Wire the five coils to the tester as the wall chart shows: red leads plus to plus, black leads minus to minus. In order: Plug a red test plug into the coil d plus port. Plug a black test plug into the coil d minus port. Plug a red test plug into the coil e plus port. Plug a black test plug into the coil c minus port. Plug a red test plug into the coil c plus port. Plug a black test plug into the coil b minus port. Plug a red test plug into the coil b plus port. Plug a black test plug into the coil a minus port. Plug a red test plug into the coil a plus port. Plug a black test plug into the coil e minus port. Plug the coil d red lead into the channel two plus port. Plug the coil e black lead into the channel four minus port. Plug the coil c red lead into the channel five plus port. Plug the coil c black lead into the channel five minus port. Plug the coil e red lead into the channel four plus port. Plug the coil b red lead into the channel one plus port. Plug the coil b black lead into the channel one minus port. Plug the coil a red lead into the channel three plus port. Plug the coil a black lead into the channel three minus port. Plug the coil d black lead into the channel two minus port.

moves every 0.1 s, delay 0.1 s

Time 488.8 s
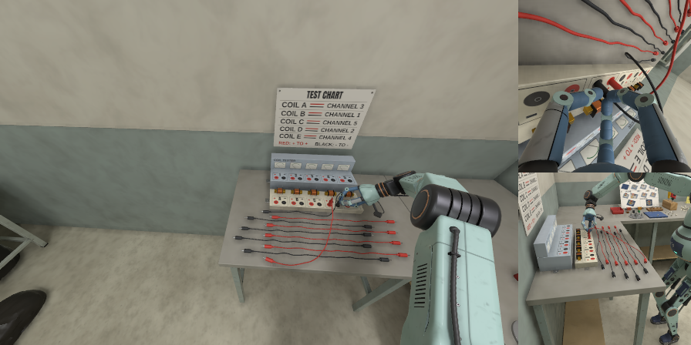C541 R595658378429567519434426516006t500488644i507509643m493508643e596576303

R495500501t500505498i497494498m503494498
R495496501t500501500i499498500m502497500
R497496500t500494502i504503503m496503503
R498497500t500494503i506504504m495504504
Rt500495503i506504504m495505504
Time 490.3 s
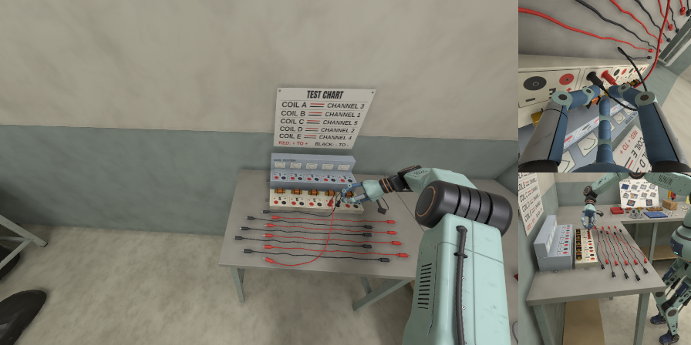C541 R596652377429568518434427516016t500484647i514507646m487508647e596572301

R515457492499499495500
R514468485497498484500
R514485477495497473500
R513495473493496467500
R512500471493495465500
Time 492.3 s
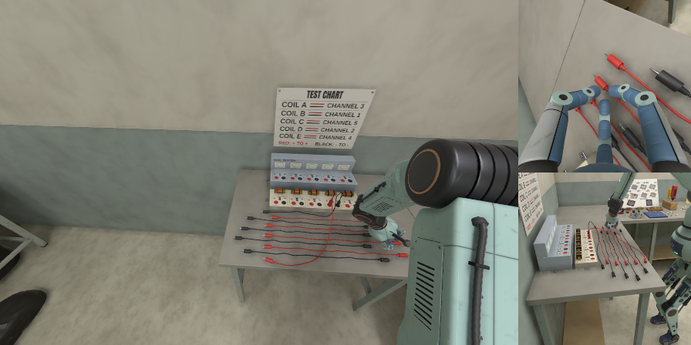C541 R630663333568573495427568505015t500484647i514507646m487508647e570543294

hold
hold
R505504501
R509508502
R511510502
R510509501
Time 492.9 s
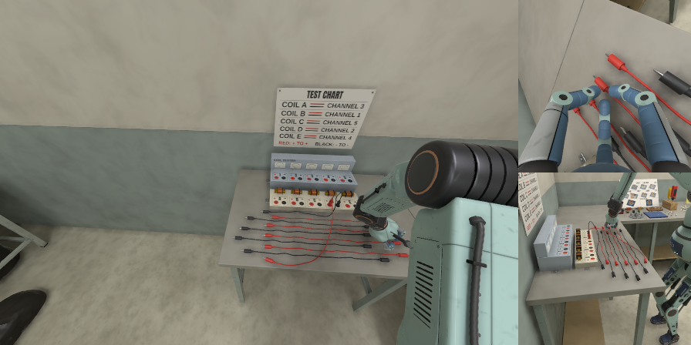C541 R631665334568573496427568504015t500484647i514507646m487508647e571545295

R508508500
R506507500
R504504500
hold
hold
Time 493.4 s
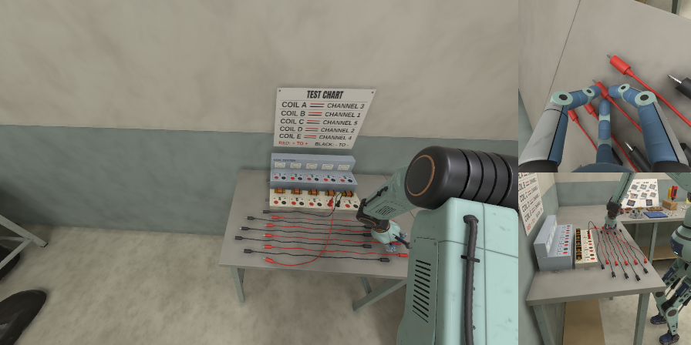C541 R635668334568573496427568505015t500484647i514507646m487507646e574548297

hold
Ri489494497m511494497
Ri484491490m516491490
Ri484492490
Ri484493489
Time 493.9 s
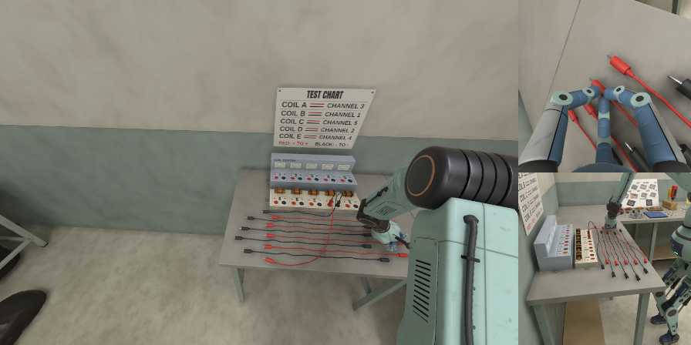C541 R635669334568573496427568504004t500484647i507501643m493501644e574548297

Ri482496489
Rm511498494
Rt500502499i484497489
Rm513499493
hold
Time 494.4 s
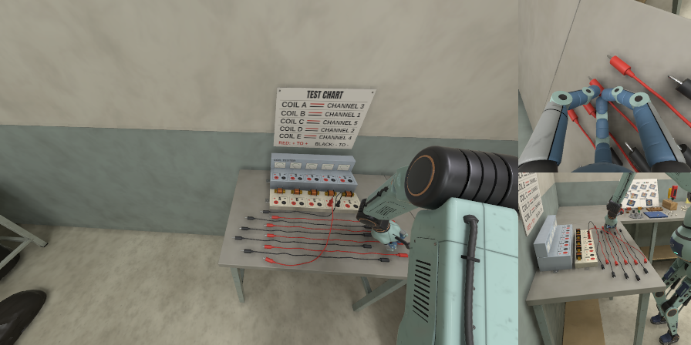C541 R635669334568573496427568504004t500484647i506500642m491500643e574548297

hold
R500491500
R500481500
R500469500
R499460501500500501500
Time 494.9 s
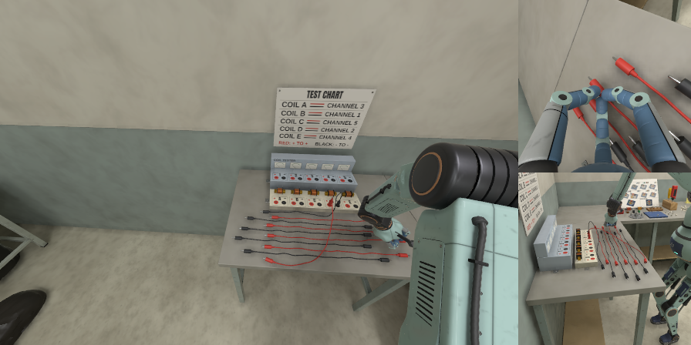C541 R635663334568573496427568504004t500484647i505501642m491500643e573545295

R496455506501501507500
R491457512501502514500
R486465519502503522500
R482477523503504528500
R480482527504504531500
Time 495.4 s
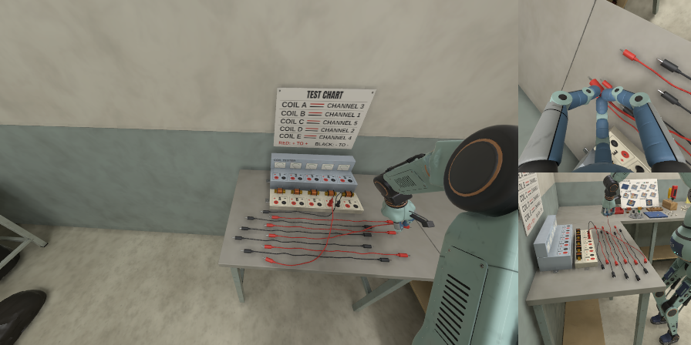C541 R630643340548588496413548509004t500484647i505501642m491500643e570533283

R480485528504503532500
R480487528504503533500
R480489528504503533500
R481492530505503533500
R482497532505503533500
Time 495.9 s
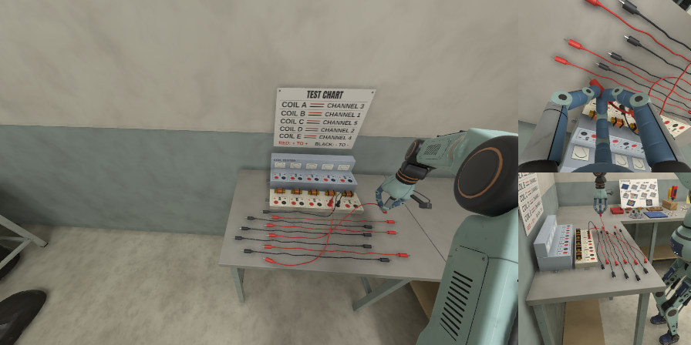C541 R617635354492600502402492516004t500484647i505501642m491500643e579538285

R484502534506504532500
R484506536506504532500
R485512533506504530500
R488519529506504526500
R492526518504502517500
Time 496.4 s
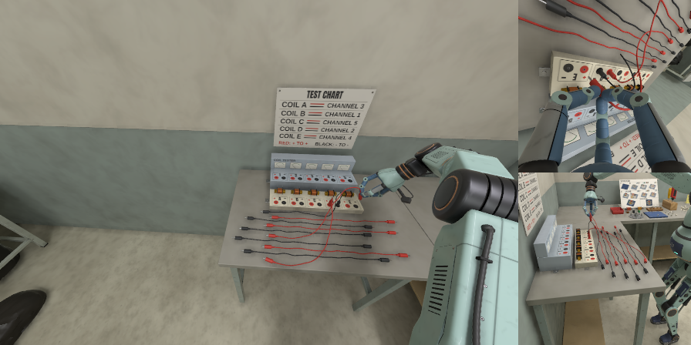C541 R608636371445583512420444518004t500484647i505501642m491500643e594560296

R496531508502501509500
R499528502
R500521500
R500512500
hold
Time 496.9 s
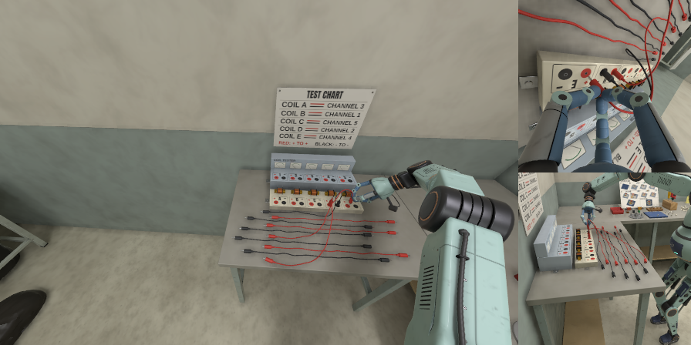C541 R606649376433572517430431517004t500484647i505501642m491500643e599576300

hold
hold
hold
R500503499503500502500
R500506499506500505500
R500507499506500505500
